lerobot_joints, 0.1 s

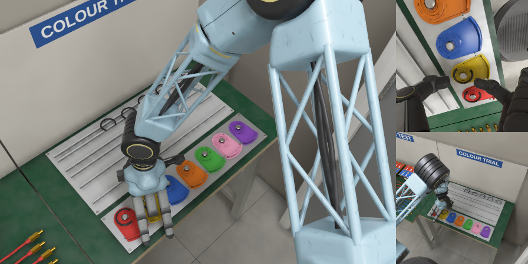R joints 29 52 31 121 -62 24 -112, 596 -15 26, 0 4 -100, -96 29 1, 48, tips 0 -36 158, 30 124 157, 0 35 160, -30 122 159. Torso joints 599. Camera 186 172 951, 44 -38 -81, -58 -81 6
{"j1.pos": 28.8, "j2.pos": 51.6, "j3.pos": 30.8, "j4.pos": 120.9, "j5.pos": -62.4, "j6.pos": 24.5, "j7.pos": -111.6, "grip.pos": 31, "thumb_x.pos": 0.0, "thumb_y.pos": -36.2, "thumb_z.pos": 158.0, "index_x.pos": 30.3, "index_y.pos": 124.2, "index_z.pos": 157.5, "middle_x.pos": 0.0, "middle_y.pos": 34.7, "middle_z.pos": 160.2, "ring_x.pos": -30.3, "ring_y.pos": 122.2, "ring_z.pos": 159.3, "t1.pos": 599.0}

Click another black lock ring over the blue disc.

{"j1.pos": 29.5, "j2.pos": 51.8, "j3.pos": 32.1, "j4.pos": 118.2, "j5.pos": -58.7, "j6.pos": 26.7, "j7.pos": -110.9, "grip.pos": 31, "thumb_x.pos": 0.0, "thumb_y.pos": -36.3, "thumb_z.pos": 158.0, "index_x.pos": 30.3, "index_y.pos": 124.3, "index_z.pos": 156.4, "middle_x.pos": 0.0, "middle_y.pos": 34.8, "middle_z.pos": 160.1, "ring_x.pos": -30.3, "ring_y.pos": 125.3, "ring_z.pos": 156.2, "t1.pos": 599.0}
